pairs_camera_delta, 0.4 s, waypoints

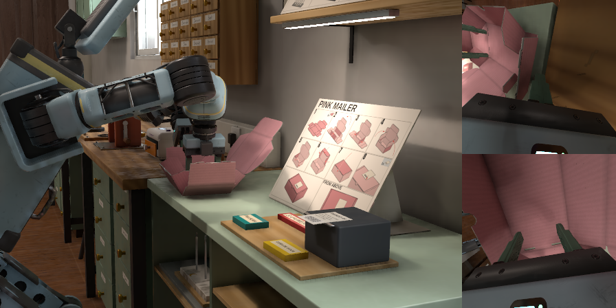R -80 65 1709, -4 95 31, 97 -4 25, 68. L -147 15 1962, 16 87 -47, -21 49 84, 0. Base. Camera 362, 0 -99 -15

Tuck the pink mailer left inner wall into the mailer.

R: position x=+8 y=-56 z=-38 rotation rx=-4.9 ry=+0.3 rz=-1.4 grip=+30 | L: position x=+0 y=+1 z=+0 | base forward=+0 left=+0 turn_left=+0.0
